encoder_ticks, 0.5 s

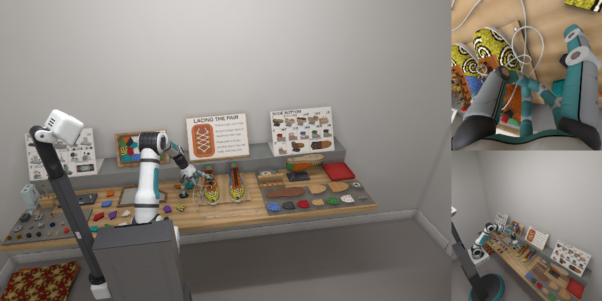R joints 11 34 100 -27 47 -9, 595 -187 94, -2 -34 -94, 95 28 -12, 0, tips 0 -7 135, 91 -29 144, 6 3 137, -5 5 137, -99 -32 140. Torso joints 693. Base. Camera -833 -279 1203, 85 -6 -53, -10 -99 -5
2171,2432,3183,1738,2585,1943,0,0,-7,135,91,-29,144,6,3,137,-5,5,137,-99,-32,140,693,0,0,2048

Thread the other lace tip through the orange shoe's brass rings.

2230,2386,3112,1948,2676,1789,0,0,0,129,91,-29,145,-1,-2,131,0,0,132,-100,-33,140,692,0,0,2048
